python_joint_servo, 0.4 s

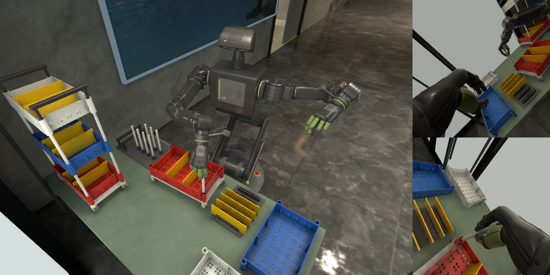R joints 77 -1 -65 70 43 -81 40, 582 104 252, 2 -1 -100, 93 38 2, 4, tips 15 37 124, 24 53 125, 7 57 125, -10 43 57, -22 42 51. L joints 103 123 -70 117 127 -67 -29, 283 453 402, 35 -17 -92, -83 40 -39, 16, tips 15 -31 124, 24 -62 125, 6 -62 125, -10 -40 66, -21 -39 59. Torso joints 287. Base. Camera 1128 451 1002, -66 -39 -64, -50 87 -2
right.servo_j([1.352, -0.018, -1.131, 1.228, 0.748, -1.406, 0.705])
right.gripper.move(0.004)
right.move_thumb(0.015, 0.037, 0.124)
right.move_index(0.024, 0.053, 0.125)
right.move_middle(0.007, 0.057, 0.125)
right.move_ring(-0.010, 0.043, 0.057)
right.move_little(-0.022, 0.042, 0.051)
left.servo_j([1.793, 2.147, -1.221, 2.040, 2.212, -1.172, -0.502])
left.gripper.move(0.016)
left.move_thumb(0.015, -0.031, 0.124)
left.move_index(0.024, -0.062, 0.125)
left.move_middle(0.006, -0.062, 0.125)
left.move_ring(-0.010, -0.040, 0.066)
left.move_little(-0.021, -0.039, 0.059)
torso.move(0.287)
base.move(0.000, 0.000, 0.000)

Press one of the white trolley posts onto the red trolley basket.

right.servo_j([1.337, -0.014, -1.147, 1.226, 0.746, -1.385, 0.713])
right.gripper.move(0.000)
right.move_thumb(0.014, 0.044, 0.122)
right.move_index(0.024, 0.052, 0.125)
right.move_middle(0.006, 0.051, 0.122)
right.move_little(-0.021, 0.042, 0.051)
left.gripper.move(0.017)
left.move_thumb(0.015, -0.030, 0.124)
left.move_index(0.024, -0.063, 0.125)
